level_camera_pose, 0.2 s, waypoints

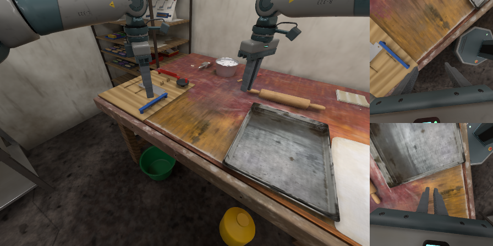R 239 280 516, 0 100 0, -87 0 -50, 14. L -142 277 504, 0 100 0, 33 0 -94, 84. Base. Head 0 42. Camera 516, 0 67 74, 100 0 0
R560570379500600500413500450014 L465569376500600500533500406084 B500500500 E500500

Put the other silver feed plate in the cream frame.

L464569376500600501533501406084 B595541580 E499500
